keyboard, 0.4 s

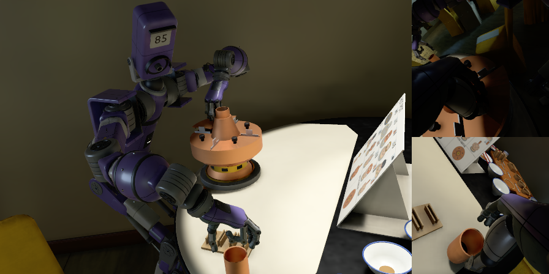R -16 595 706, 0 100 0, 100 0 6, 73, tips 15 3 124, 24 91 126, 6 91 125, -10 40 66. L -35 504 1340, -3 100 6, 43 -5 90, 12, tips 15 -34 124, 24 -61 125, 6 -61 125, -10 -43 56. Base. Camera 712, -5 40 91, 99 14 0

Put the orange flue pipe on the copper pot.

R> f4 x1 L> s1 x12 thumb 0 -3 -2 index 0 2 0 middle 0 2 -1
